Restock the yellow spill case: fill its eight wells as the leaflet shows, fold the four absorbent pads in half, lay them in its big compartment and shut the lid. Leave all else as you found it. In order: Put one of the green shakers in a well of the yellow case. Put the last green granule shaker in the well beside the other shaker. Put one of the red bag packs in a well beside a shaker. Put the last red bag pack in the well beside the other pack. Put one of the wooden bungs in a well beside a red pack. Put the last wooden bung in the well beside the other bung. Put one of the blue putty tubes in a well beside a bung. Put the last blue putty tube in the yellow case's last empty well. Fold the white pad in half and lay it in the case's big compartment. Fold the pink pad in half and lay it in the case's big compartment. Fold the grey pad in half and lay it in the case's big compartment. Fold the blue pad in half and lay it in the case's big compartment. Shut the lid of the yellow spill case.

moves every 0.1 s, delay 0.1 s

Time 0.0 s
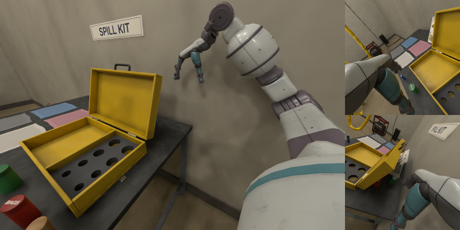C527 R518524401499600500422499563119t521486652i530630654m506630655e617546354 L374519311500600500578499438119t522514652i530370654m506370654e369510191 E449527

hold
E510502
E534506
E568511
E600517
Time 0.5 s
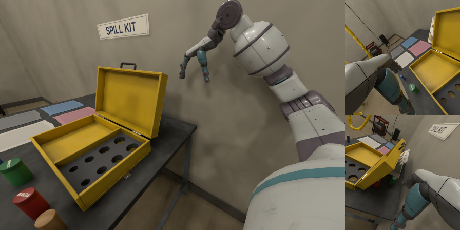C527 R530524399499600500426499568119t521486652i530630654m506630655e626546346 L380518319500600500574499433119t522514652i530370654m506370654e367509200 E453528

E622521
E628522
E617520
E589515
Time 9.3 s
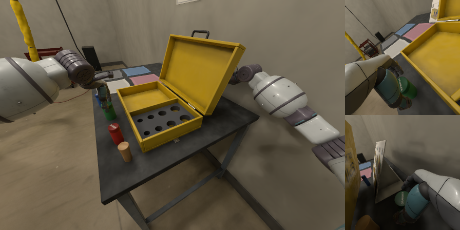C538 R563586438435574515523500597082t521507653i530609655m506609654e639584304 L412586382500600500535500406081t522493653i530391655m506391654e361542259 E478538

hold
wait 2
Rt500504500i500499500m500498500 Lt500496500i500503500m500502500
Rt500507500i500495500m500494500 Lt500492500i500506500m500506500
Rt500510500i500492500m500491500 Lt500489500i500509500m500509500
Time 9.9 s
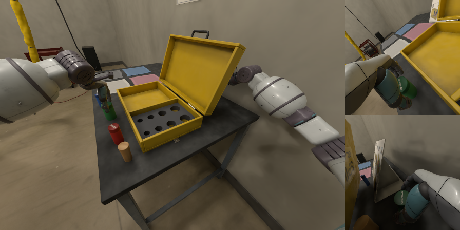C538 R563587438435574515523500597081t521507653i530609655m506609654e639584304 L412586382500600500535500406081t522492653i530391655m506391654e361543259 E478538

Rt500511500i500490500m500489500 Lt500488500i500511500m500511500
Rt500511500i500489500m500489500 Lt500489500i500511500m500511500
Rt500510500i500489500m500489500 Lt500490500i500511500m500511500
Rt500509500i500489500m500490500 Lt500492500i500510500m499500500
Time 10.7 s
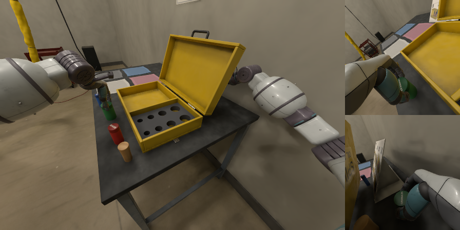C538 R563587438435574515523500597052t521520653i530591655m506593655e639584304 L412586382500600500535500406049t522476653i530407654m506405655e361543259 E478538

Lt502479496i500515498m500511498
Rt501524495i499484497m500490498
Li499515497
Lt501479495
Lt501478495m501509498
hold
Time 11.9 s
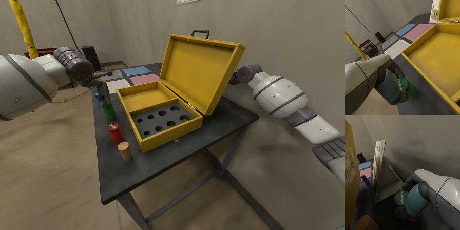C538 R563585438435574515523500597048t521523653i529591655m505592655e639584304 L412582382500600500535500406046t522475653i530410654m506407655e361541259 E478538

R502484497 L501457500e503477504
R505484494 L502454500e505476506
R508485490 L506458500e505480505
R511485485 L517468501500501500500e509483510
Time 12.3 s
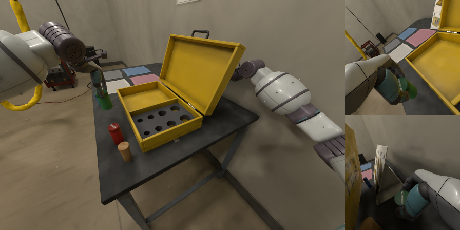C538 R564579437435574515523500597048t521523653i529591655m505592655e640581305 L412566382500600500535500406046t522475653i530410654m506407655e362533260 E478538

R513486481 L529481502500502500500e512488514
R515487480 L540492503499503500500
R516488479 L545498504500504500500
R515490477 L547500504500504500500
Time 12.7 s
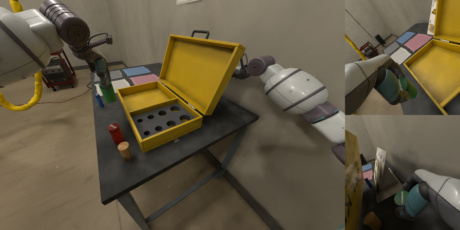C538 R569574430435574516523499597048t521523653i529591655m505592655e647576299 L423557383500600500533500406045t522475653i530410654m506407655e367528266 E478538

R515492476 L547500503500504500500e520496521
R514493475 L548500503500504500500e521495521
R515494475e515495477 L548499504500504500500e522495521
R515495475e509508479 L548500504500504500500e524497521
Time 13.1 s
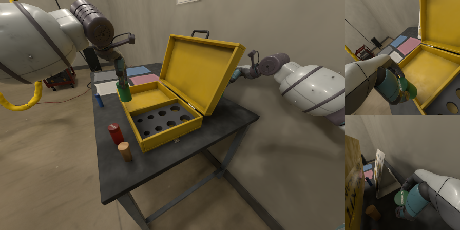C538 R575570420435574516523499597048t521523653i529591655m505592655e657568289 L443557385500600500527500404045t522475653i530410654m506407655e375527274 E478538

R515495475 L547499504500504500500e525497521
R515495475 L547500504500504500500e526498521
R515495475 L547499504500503500500e527496520
R515496475 L547500504500504500500e527497519
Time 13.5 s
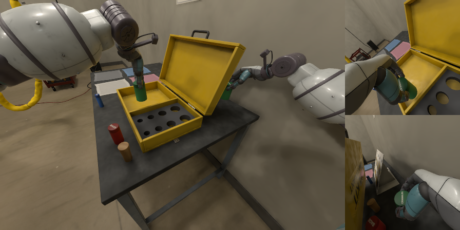C538 R581568409435574516523499597048t521523653i529591655m505592655e660574280 L463557387500600500522500402045t522475653i530410654m506407655e385526283 E478538

R515495475 L547500504501504500500e529496519
R515495475 L546501503501504500500
R515494475 L547499503500504500500
R515496475 L547500503500504500500
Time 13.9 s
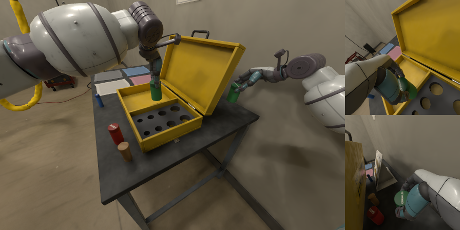C538 R587567399435574516523499597048t521523653i529591655m505592655e659584272 L482557389500600500517500401045t522475653i530410654m506407655e397524292 E478538

R515496475 L545501504500503500500e532497516
R512495475 L539504503501503500500e526498512
R507494474 L529509502e520501509
R502494473 L516517501
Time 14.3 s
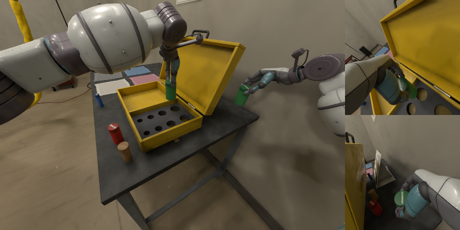C538 R593565388435574516523499597048t521523653i529591655m505592655e658591266 L501558390500600500512500401045t522475653i530410654m506407655e410524298 E478538

R498495473 L505523500500501499500
R496496476 L500526500
R495496479 L499524500
R497497485 L500519500
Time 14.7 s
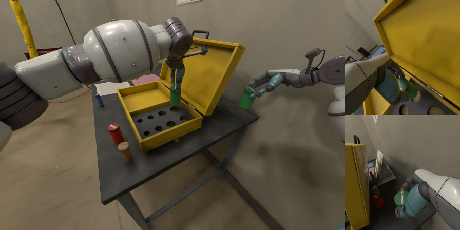C538 R593563378435574516523499597048t521523653i529591655m505592655e657597260 L505567391500600500510500401045t522475653i530410654m506407655e412529300 E478538

R498498491 L500512500
R499499496 L500505500
hold
hold
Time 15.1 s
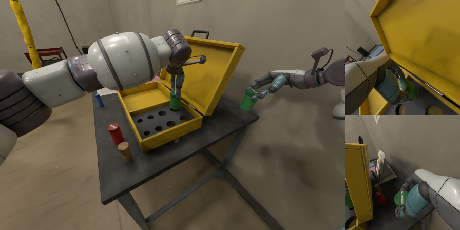C538 R592562373435574516523500597048t521523653i529591655m505592655e656599259 L505573391500600500510500401045t522475653i530410654m506407655e412533300 E478538

hold
L500500499
L500502498e498497499
L500504498
L500504499
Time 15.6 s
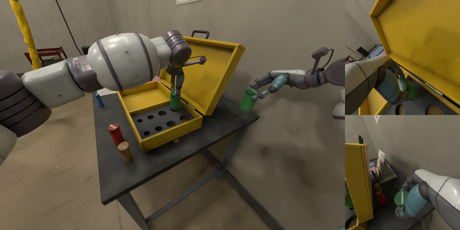C538 R592562373435574515523500597048t521523653i529591655m505592655e656599259 L505573391500600500510500401045t522475653i530410654m506407655e411532300 E478538

L500505500
L500505500
L500505499
L500505499
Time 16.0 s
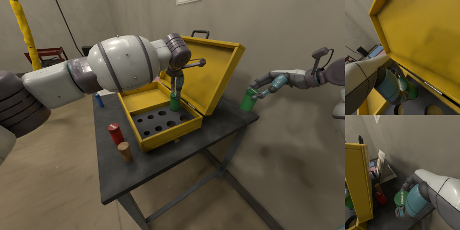C538 R592562373435574515523500597048t521523653i529591655m505592655e656598259 L505575390500600500510500401045t522475653i530410654m506407655e411533300 E478538

L500505500
L500505500
L500505500
L500505500
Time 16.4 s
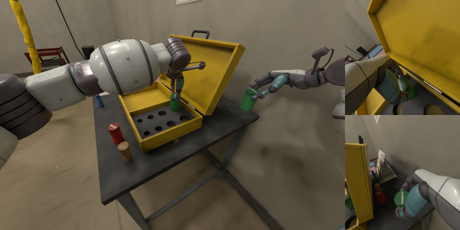C538 R592562373435574515523500597048t521523653i529591655m505592655e656598259 L505578390500600500510500401045t522475653i530410654m506407655e411535300 E478538

L500505500
L500505500
L500505499
L500505499
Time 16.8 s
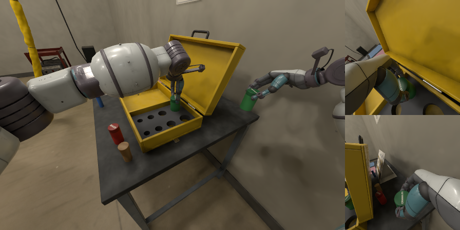C538 R592562373435574515523500597048t521523653i529591655m505592655e656598259 L505580390500600500510500401045t522475653i530410654m506407655e411536300 E478538

L500505500
L500505500
L500505500
L500505500
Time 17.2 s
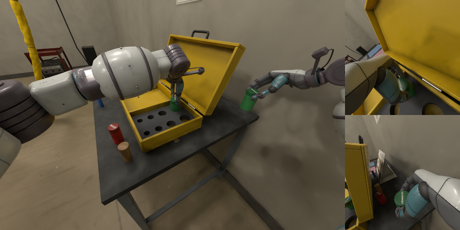C538 R592562373435574515523500597048t521523653i529591655m505592655e656598259 L505583390500600500510500401045t522475653i530410654m506407655e411538300 E478538

Rm501490497 L500506500
L500500500
hold
hold
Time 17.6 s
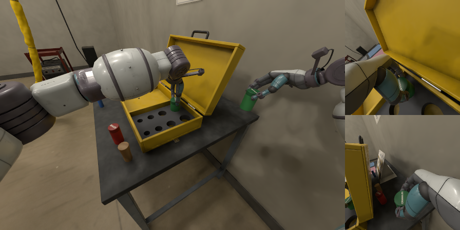C538 R592562373435574515523500597048t521523653i529591655m506592655e656599259 L505583391500600500510500401045t522474653i530410654m506407655e411538300 E478538

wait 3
Lt501480496i500512498m500508498
Lt500491498i500506499m500504499
Lt500501500i499500500m501500500
Li500499500m500499500
Li500499500
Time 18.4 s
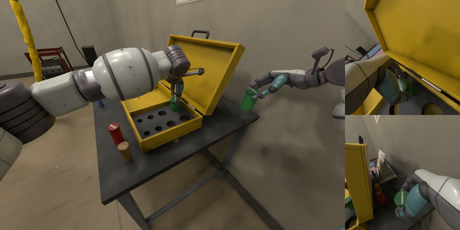C538 R592562373435574515523500597048t521523653i529590655m506592655e656598259 L505583390500600500510500401047t522476653i530409654m506406655e411538300 E478538

Lt500501500i500499500m500499500
Li500498500m500498500
Lt500506500i500494500m500494500
Lt500510500i500490500m500491500
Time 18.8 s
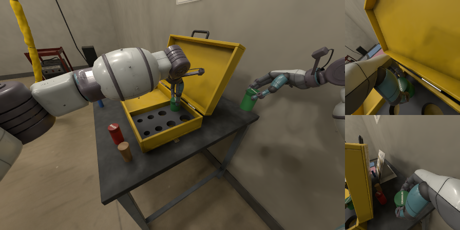C538 R592562373435574515523500597048t521523653i529590655m506592655e656598259 L505583390500600500510500401051t522477653i530407654m506404655e411538300 E478538

Lm500493500
Lm500497499
hold
hold
R497497498
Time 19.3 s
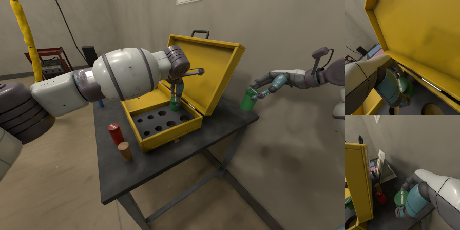C538 R592562373435574515523500597048t521523653i529590655m506592655e656598259 L505583390500600500510500401069t522487653i530397654m506397654e411538300 E478538

R493494496
R486488492
R479483488
R475480485 L500497500
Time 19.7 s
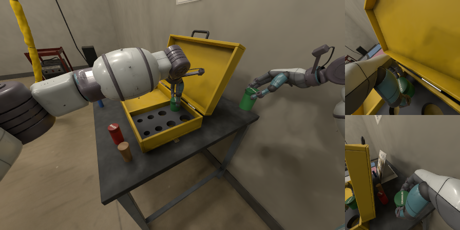C538 R589560371435574515523500597048t521523653i529590655m506592655e657597260 L505583390500600500510500401069t522487653i530397654m506397654e411538300 E478538

R474479485 L500494499
R473478485 L500488499
R473478485 L500483500
R473480485 L499476499
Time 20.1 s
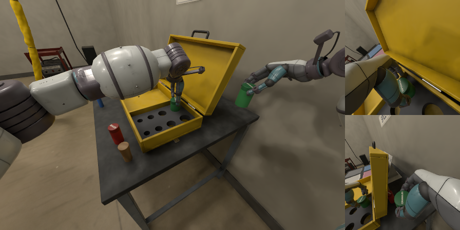C538 R579551365435574516523500597048t521523653i529590655m506592655e659591264 L505581390500600500510500401069t522487653i530397654m506397654e411537300 E478538

R473481485 L497470497e499482499
R470485485 L488473490500498500500e490483495
R468489486 L477482482500497500500e479489490
R466493487 L467494475500496500500e468497484
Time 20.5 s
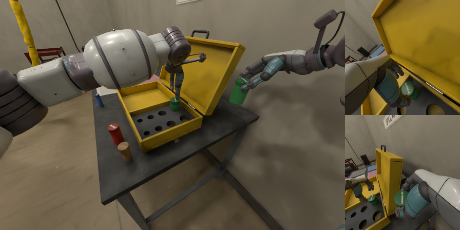C538 R567544359435574516523500597048t521523653i529590655m506592655e661583269 L503570389500600500511500401069t522487653i530397654m506397654e409531299 E478538

R465494487 L461498473500496500500e464500481
R465495487 L460501471499496500500e462502478
R466495487 L460502470499496500500e463504477
R466496489 L460501470499495500500e464501475
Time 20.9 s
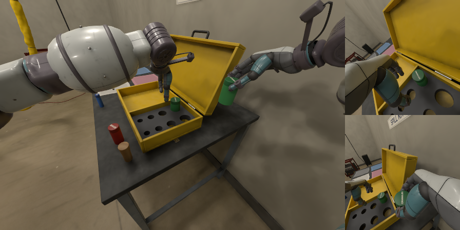C538 R553541353435574516523500597048t521523653i529590655m506592655e663572274 L489568378500600501517501401069t522487653i530397654m506397654e395531291 E478538

R466498491 L460502469499495500500e464502473
R467501498500500500500 L460500470499495501500e465502472
R469506506500501500500 L460502470499495501500e468502472
R471510514 L461502471499496500500e469502470
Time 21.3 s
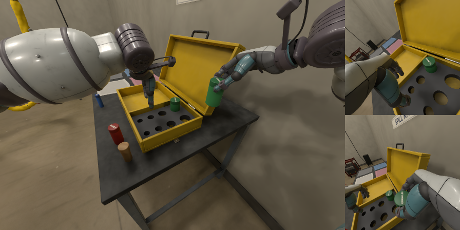C538 R538540350435574516523500597048t521523653i529590655m506592655e665553280 L472569365500600501523501403069t522487653i530397654m506397654e380532280 E478538

R472512518500502500500 L460502470499496500500e467502466
R473513518500502500500 L460502470499495500500e470501466
R474514518500502500500 L460502470499495501500
R479516519 L462502471499496501500
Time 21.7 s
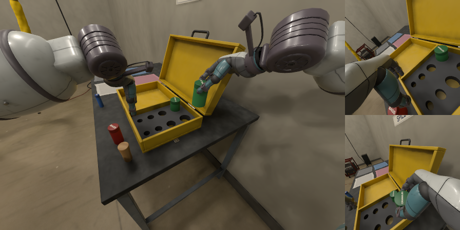C538 R526545356435574517525500597048t521523653i529590655m506592655e663526285 L456569352500600501530501405069t522487653i530397654m506397654e366533265 E478538

R486519519 L464503472499496500500
R492521519 L473508479499497500500e481503471
R495522519 L484514488499498500500
R497522516 L493520495
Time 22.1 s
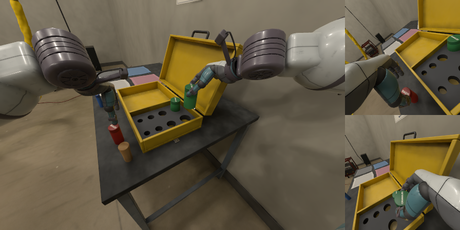C538 R519553364435574517526500597048t521523653i529590655m506592655e656510291 L442571341500600501535501406069t522487653i530397654m506397654e356535251 E478538

R498523512 L498522499
R499523506 L500524500
R500523502 L500523500
R501522500 L500520500
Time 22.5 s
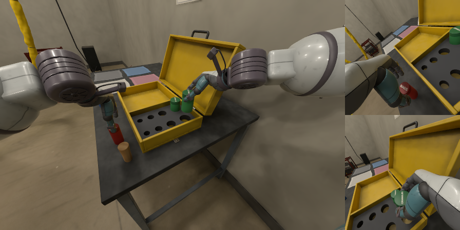C538 R517563369435574517525500597048t521523653i529590655m506592655e653509295 L440580340500600500536500407069t522487653i530397654m506397654e354540248 E478538

R501522499 L500514500e500504499
R500518499 L500508500
R500512500
R500506500
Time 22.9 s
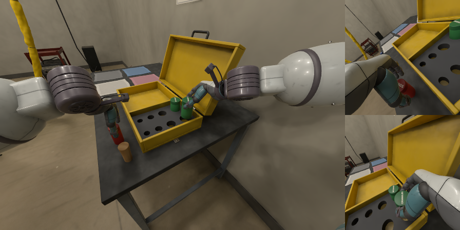C538 R518572369435574517526500597048t521523653i529590655m506592655e653512297 L440586340500600500536500407069t522487653i530397654m506397654e354542248 E478538

R500502500 L500500500
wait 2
R500500500
R498501500 L499500498
R496503500 L498500497
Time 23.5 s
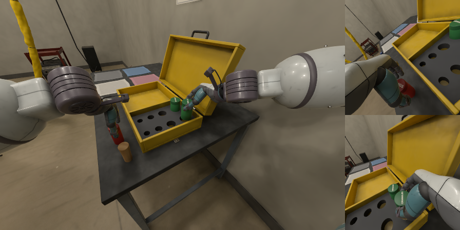C538 R517574369435574517526500597048t521523653i529590655m506592655e652512298 L440586340500600500536500407069t522487653i530397654m506397654e354543248 E478538

R497504500
R499505500 L499500499
R500506500
R500506500
